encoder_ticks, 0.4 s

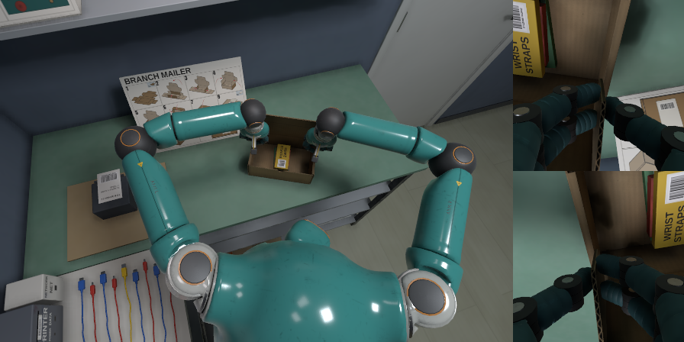R joints 98 44 -74 102 82 -87 0, 483 -54 159, 28 -3 -96, 17 98 2, 0, tips 0 -9 145, 12 5 146, -12 7 146. L joints 94 60 -74 109 82 -81 -17, 494 152 157, 30 -1 -95, -4 100 -2, 0, tips 0 9 145, 12 -6 146, -12 -6 146. Torso joints 485. Base. Camera -42 102 959, 46 4 -89, 11 -99 1
3168,2546,1201,3208,2978,1056,2043,0,0,-9,145,12,5,146,-12,7,146,3116,2736,1202,3286,2985,1128,1850,0,0,9,145,12,-6,146,-12,-6,146,485,0,0,2048

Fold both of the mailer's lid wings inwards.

3132,2538,1083,3452,2618,1035,2306,0,0,2,140,12,-2,143,-12,1,143,3009,2788,1139,3548,2558,1180,2098,0,0,-1,140,12,-1,144,-12,3,143,484,0,0,2048
